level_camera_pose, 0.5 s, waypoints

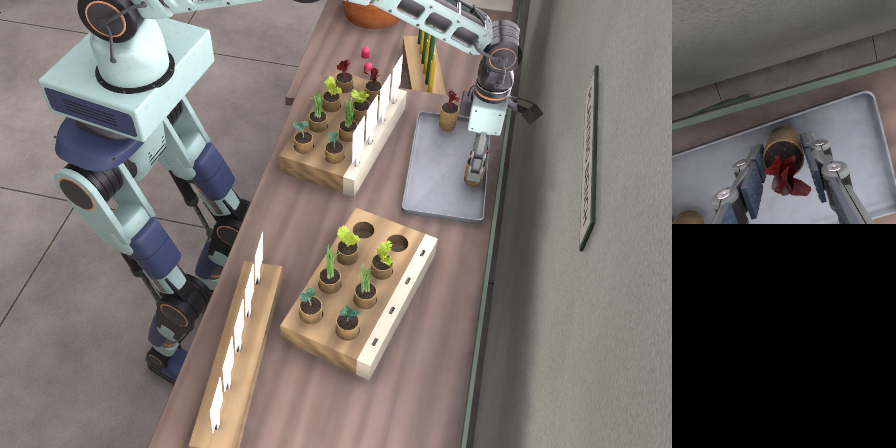R 280 1034 999, 0 100 0, -25 0 -97, 38. Camera 1091, 0 77 63, 100 0 0
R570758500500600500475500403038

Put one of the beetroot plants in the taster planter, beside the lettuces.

R569753499500600500475500403036
